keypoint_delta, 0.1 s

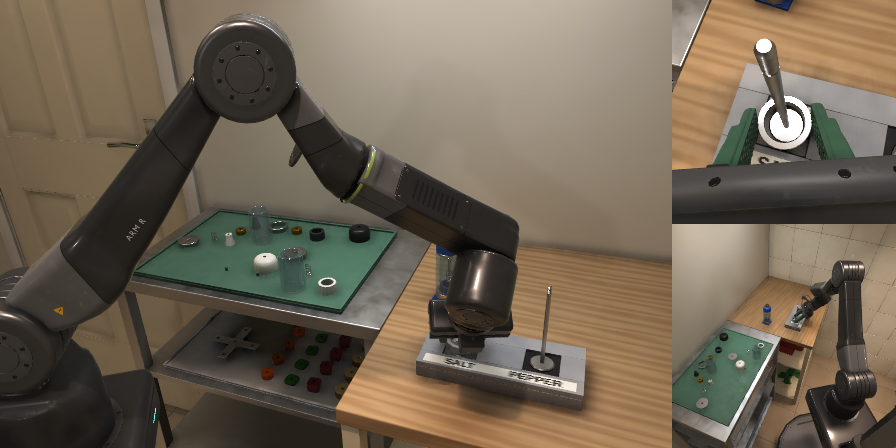R 160 549 730, 4 77 64, 100 0 -7, 47. Base. Camera 603, -3 43 90, 100 7 0

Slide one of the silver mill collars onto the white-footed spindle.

R500504499510501499492501501 B500500500
